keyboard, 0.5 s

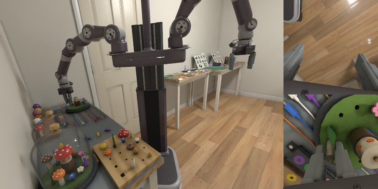R -634 345 977, -1 100 1, 99 1 15, 21. L 580 141 771, 0 100 0, 100 0 -8, 94. Base. Camera 1199, -3 32 95, 100 8 0

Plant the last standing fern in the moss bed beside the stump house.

R> d1 r44 s1
